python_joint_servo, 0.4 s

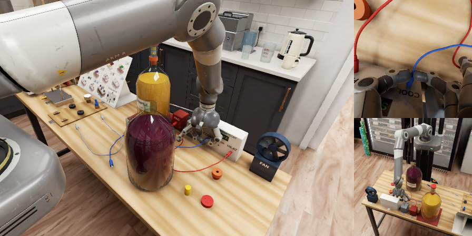R joints 29 68 27 78 -55 50 -93, 692 -142 45, 2 -4 -100, -6 100 -4, 3, tips 0 -16 159, 30 103 173, 0 10 161, -30 102 173. Torso joints 868. Base. Camera 53 -359 610, 72 40 -56, 52 -85 6
arm.servo_j([0.508, 1.188, 0.476, 1.355, -0.957, 0.870, -1.618])
arm.gripper.move(0.003)
arm.move_thumb(0.000, -0.016, 0.159)
arm.move_index(0.030, 0.103, 0.173)
arm.move_middle(0.000, 0.010, 0.161)
arm.move_ring(-0.030, 0.102, 0.173)
torso.move(0.868)
base.move(0.000, 0.000, 0.000)

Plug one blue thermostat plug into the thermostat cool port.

arm.servo_j([0.509, 1.182, 0.476, 1.367, -0.958, 0.863, -1.610])
arm.gripper.move(0.027)
arm.move_thumb(0.000, -0.026, 0.158)
arm.move_index(0.030, 0.124, 0.157)
arm.move_middle(0.000, 0.024, 0.160)
arm.move_ring(-0.030, 0.125, 0.157)
